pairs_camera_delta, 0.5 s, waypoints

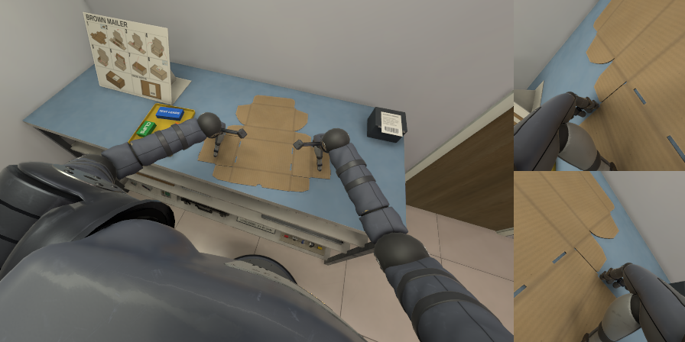R 238 -59 782, 14 57 81, 4 -82 57, 96, tips 15 -12 123, 21 106 124, 3 108 125, -13 107 122, -28 104 102. L -157 -115 814, -20 54 82, -9 82 -57, 96, tips 15 12 123, 21 -107 124, 3 -108 125, -13 -107 122, -28 -104 102. Base. Head 26 60. Camera 1465, 0 -50 -87

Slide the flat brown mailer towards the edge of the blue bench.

R: position x=+13 y=+82 z=-45 rotation rx=-0.2 ry=+0.2 rz=+0.5 thumb thumb_x=+0 thumb_y=+0 thumb_z=+0 index index_x=+0 index_y=+0 index_z=+0 middle middle_x=+1 middle_y=-3 middle_z=+1 ring ring_x=+0 ring_y=+0 ring_z=+0 | L: position x=+22 y=+58 z=-31 rotation rx=-0.4 ry=+1.9 rz=+3.4 index index_x=+0 index_y=+1 index_z=+0 middle middle_x=+1 middle_y=+3 middle_z=+1 | base forward=+0 left=+0 turn_left=+0.0 | head pan=-0.1 tilt=-0.7
